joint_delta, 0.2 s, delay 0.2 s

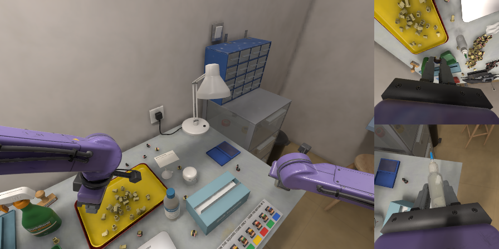R joints 129 74 40 127 -101 -89 -60, 499 -368 146, 49 -35 -80, -57 -82 0, 34. L joints 161 13 22 124 -27 -70 157, 407 231 203, 0 35 -94, -100 2 0, 17. Torso joints 689. Base. Camera 138 -6 669, 80 -6 -60, -7 -100 0

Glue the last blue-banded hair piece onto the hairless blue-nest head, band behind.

R502505499503499497499499 L500500500500500501500496 B468503369
